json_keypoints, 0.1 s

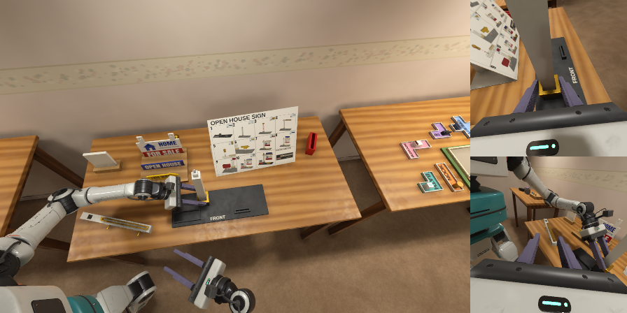R 392 25 212, -41 86 -31, 90 43 1, 46. L 607 196 76, 66 -39 -64, -51 -86 0, 53. Base. Camera 498 -139 1008, 33 38 -87, 78 -63 2
{"right": {"points": [440.7, -78.6, 249.4, 362.0, 10.3, 212.0, 422.0, 38.8, 212.4]}, "left": {"points": [527.8, 243.4, 152.9, 588.4, 165.0, 76.1, 625.4, 227.7, 75.8]}, "base": [0.0, 0.0, 0.000]}

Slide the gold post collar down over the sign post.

{"right": {"points": [440.7, -78.6, 249.4, 361.9, 10.3, 212.0, 421.9, 38.8, 212.4]}, "left": {"points": [528.0, 243.4, 153.2, 584.1, 157.7, 76.2, 629.7, 235.0, 75.8]}}
